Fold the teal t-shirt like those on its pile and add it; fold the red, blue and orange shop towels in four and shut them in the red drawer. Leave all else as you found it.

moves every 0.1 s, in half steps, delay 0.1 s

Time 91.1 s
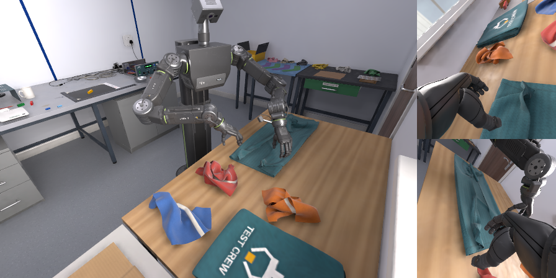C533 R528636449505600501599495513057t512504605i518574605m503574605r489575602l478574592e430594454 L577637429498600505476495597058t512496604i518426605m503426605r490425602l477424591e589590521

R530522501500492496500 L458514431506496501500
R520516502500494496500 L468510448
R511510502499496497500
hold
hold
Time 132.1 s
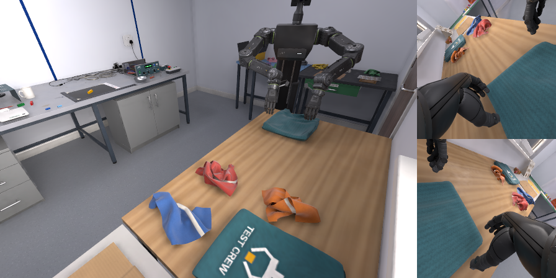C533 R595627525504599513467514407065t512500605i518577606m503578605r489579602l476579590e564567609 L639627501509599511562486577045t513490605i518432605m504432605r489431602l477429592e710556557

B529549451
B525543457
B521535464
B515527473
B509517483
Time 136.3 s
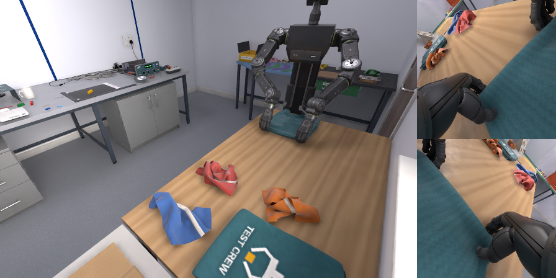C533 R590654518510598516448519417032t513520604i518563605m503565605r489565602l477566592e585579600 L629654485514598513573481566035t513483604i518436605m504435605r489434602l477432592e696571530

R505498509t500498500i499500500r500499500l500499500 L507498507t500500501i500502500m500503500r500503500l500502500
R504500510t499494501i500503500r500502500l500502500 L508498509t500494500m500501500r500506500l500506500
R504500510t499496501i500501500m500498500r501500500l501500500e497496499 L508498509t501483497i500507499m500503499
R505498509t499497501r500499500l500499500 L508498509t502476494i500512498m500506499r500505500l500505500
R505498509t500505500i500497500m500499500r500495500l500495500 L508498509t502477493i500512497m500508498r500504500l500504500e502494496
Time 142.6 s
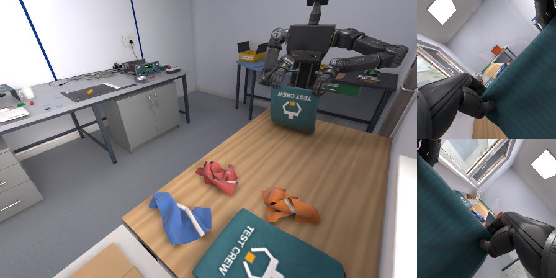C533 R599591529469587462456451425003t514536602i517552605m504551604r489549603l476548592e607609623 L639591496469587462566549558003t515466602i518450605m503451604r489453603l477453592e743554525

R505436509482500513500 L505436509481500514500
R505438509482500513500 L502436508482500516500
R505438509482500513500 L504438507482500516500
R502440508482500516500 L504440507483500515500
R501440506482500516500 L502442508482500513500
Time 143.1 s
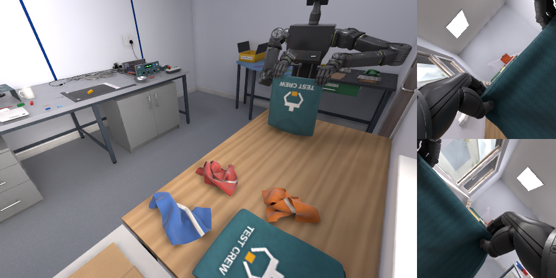C533 R600578530460578452462438432002t514536602i517552605m504551604r489549603l476548592e606607621 L639578496460578451559563551003t515466602i518450605m503451604r489453603l477453592e747552527

R501442506482500513500 L501442506484500512500
R500442504486500511500 L500442504486500511500e507488500
R500444504487500510500 L500442504487500510500e502484499
R500444504489500509500 L500444504489500509500
R500446504489500509500 L500444504489500509500
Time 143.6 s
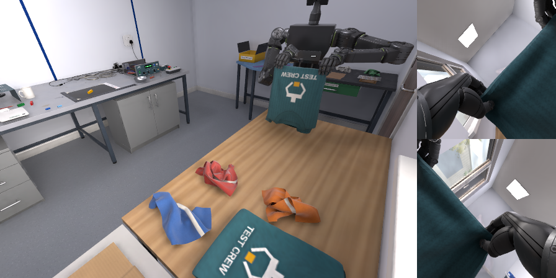C533 R600565530453568444468428439002t514536602i517552605m504551604r489549603l476548592e605605617 L640565497454568444554572543003t515466602i518450605m503451604r489453603l477453592e748550527

R500446504489500509500e488482477 L500446504489500509500
R500448504489500509500e486482478 L500446504489500509500
R499448505489500509500e487482480 L500448504489500509500
R499450505491500508500e490484480 L500448504489500509500
R500450504488500507500e492484479 L500450504489500509500
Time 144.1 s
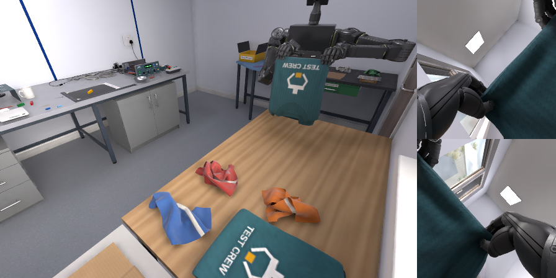C533 R600554530449561439473421445002t514536602i517552605m504551605r489549603l476548592e602602613 L640554497450561439549579538003t515466602i518450605m503451604r489453603l477453592e749548527

R500458504490500506500e494486483 L500458504491500508500
R500472504 L499472503
L499486503
hold
hold
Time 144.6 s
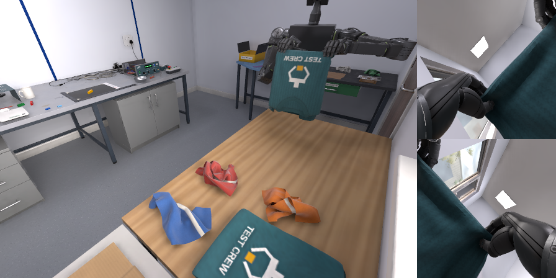C533 R600548530447556436475418448002t514536601i517552605m504551605r489549603l476548592e602600610 L640548497447556436546582534003t515466602i518450605m503451604r489453603l477453592e749547527

hold
hold
hold
R498500504
hold
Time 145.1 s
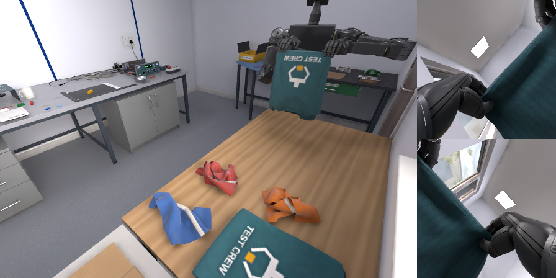C533 R600548530447556436475418448002t514536601i517552605m504551605r489549603l476548592e602600610 L640548497447556436546582534003t515466602i518450605m503451604r489453603l477453592e749547527

hold
R498498504
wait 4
B499498502
B497491507
B494481516
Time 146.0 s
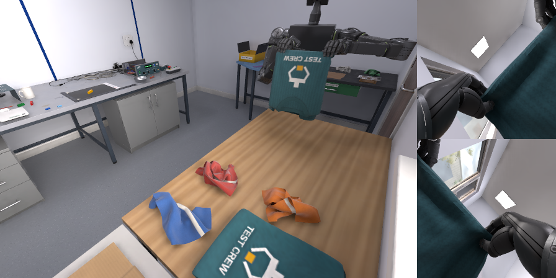C533 R600548530447556436476418448002t514536601i517552605m504551605r489549603l476548592e601600611 L640548497447556436546582534003t515466602i518450605m503451604r489453603l477453592e749547527

L496496509 B491471525
B488461532
B486452539
B484445545
B483440550
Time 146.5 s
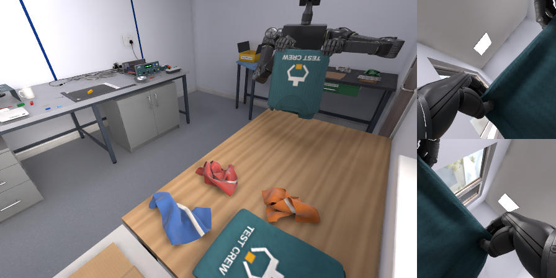C533 R599548536454556431481418446002t514537601i517552605m504551605r489549603l476548592e592600616 L642548507454556431542582538003t515466602i518450605m503451604r489453603l477453592e747547547

B482437552
B482436553
B482436553
B483438551
B484443548
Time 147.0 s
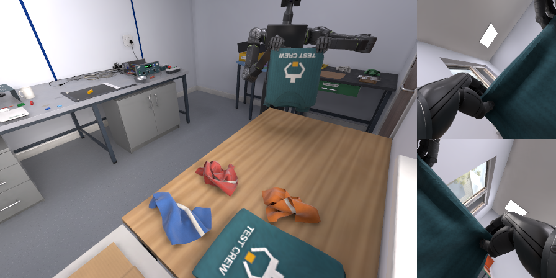C533 R595548546468556423491418444002t515537601i517552605m504551605r489549603l476548592e573600624 L643547526468556423534582546003t515466602i518450605m503451604r489453603l477453592e739547586

B485449543
B487456537
B490465529
B492475521
B495486512
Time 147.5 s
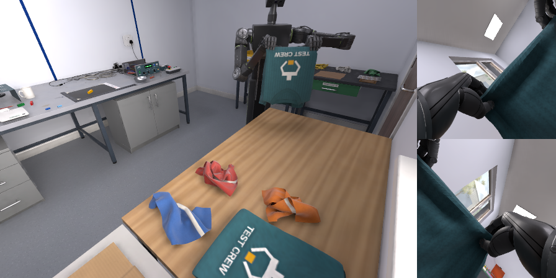C533 R590548554481556419500418443002t515537601i517552605m504551605r489549603l476548592e557600627 L641547541481556419527582551003t515466602i518450605m503451604r489453603l477453592e726547617

B499493506
B503492508
B507483518
B511471530
B515461540
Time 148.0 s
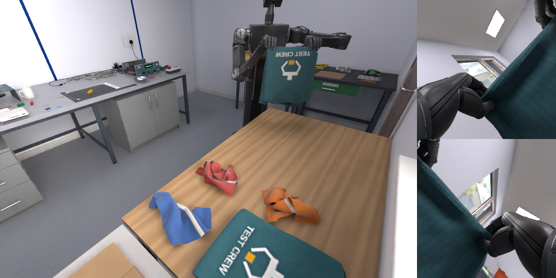C533 R592548552484556419503418443002t515537601i517552605m504551605r489549603l476548592e554600624 L643548542484556419524582552003t515466602i518450605m503451604r489453603l477453592e724547620

B518453548
B521447555
B524442560
B526440563
B526439564
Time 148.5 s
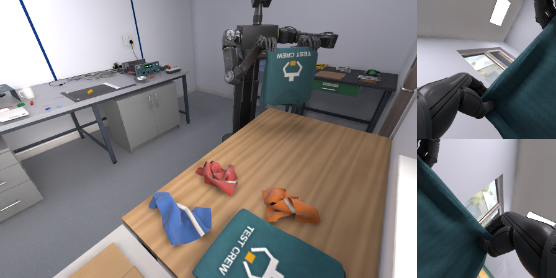C533 R590547541499556417513418445002t515537601i517552605m504551605r489549603l476548592e541600605 L642547540499556417514582555003t515466602i518450605m503451604r489453603l477453592e708547632

B525440563
B523443559
B520449553
B518456546
B514464538
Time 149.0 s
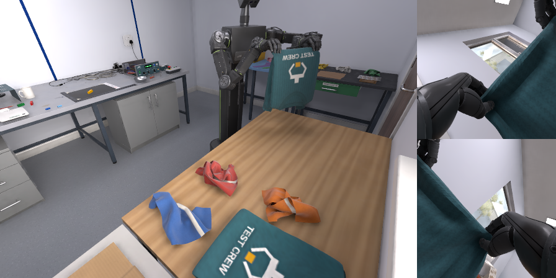C533 R592548525520556419526418449002t515537602i517552605m504551604r489549603l476548592e529600574 L643548537520556419501582557003t515466602i518450605m503451604r489453603l477453592e684547644

B510473528
B506484517
B503493506
B502496501
B503491502
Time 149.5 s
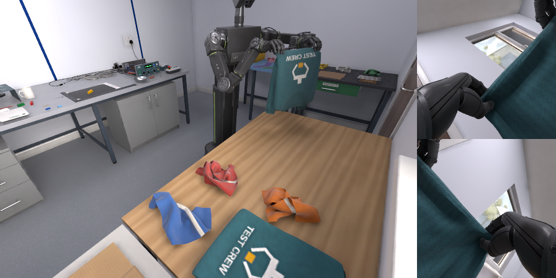C533 R594548521525556421530418451002t515537602i517552605m504551604r489548603l476548592e528600567 L643548536525556421497582557003t515466602i518450605m503451604r489453603l477453592e678547645

B506484505
R489500495 B509477507
B511471509
B513465511
B515460512
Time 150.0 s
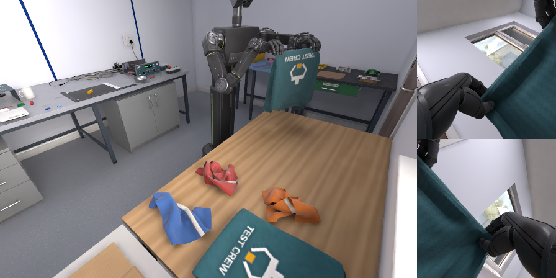C533 R590548515527556422531418452002t516537602i517552605m504551604r489548603l476548592e522600559 L639548531527556422495582557003t515466602i518450605m503451604r489453603l477453592e671547640

B517456513
B519451515
B522446517
B523442518
B524440518
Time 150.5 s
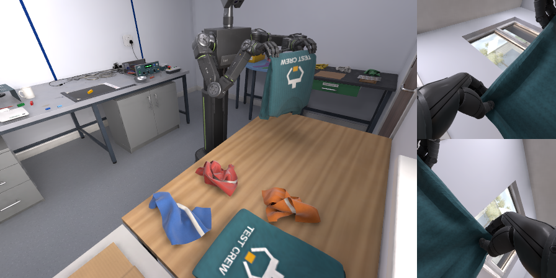C533 R579547498531556423533418454002t516537602i517552605m504551604r489548603l476548592e509600538 L628548517531556423492582556003t515466602i518450605m503451604r489453603l477453592e654547627

B525437519
B526435520
B526433521
B527432521
B527432521
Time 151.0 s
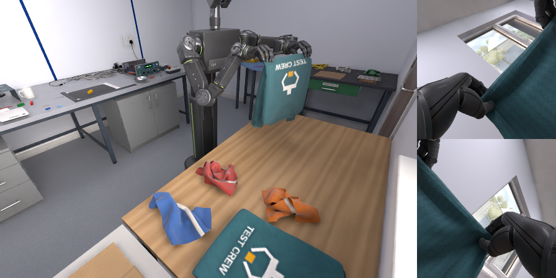C533 R564548470537556426537418457002t516537602i517552605m504551604r489548603l476548592e490600501 L611548493537556426488582556003t515466602i518450605m503451604r489453603l477453592e626547603

B527432521
B527433520
B526435520
B525437519
B524439519
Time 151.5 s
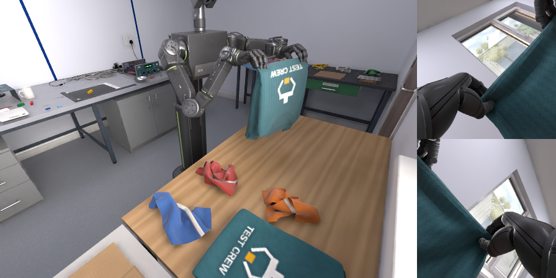C533 R553548445542556429540418459002t516537602i517552605m504551604r489548603l476548592e479600474 L599548471542556429484582555003t515466602i518450605m503451604r489453603l477453592e608547584

B523442518
B521446517
B520450515
B518455514
B516460512
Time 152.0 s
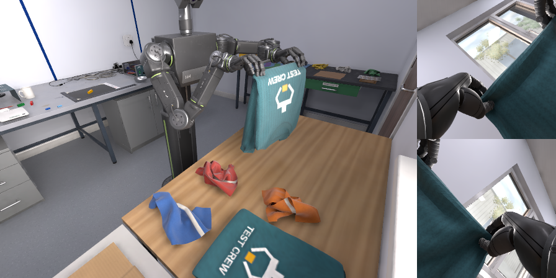C533 R544548419547556432543418462002t516537602i517552605m504551604r489548603l476548592e467600441 L587548448547556432480582553003t515466602i518450605m503451604r489453603l477453592e588547561

B513465511
B511470509
B509476507
B507483505
B504489504
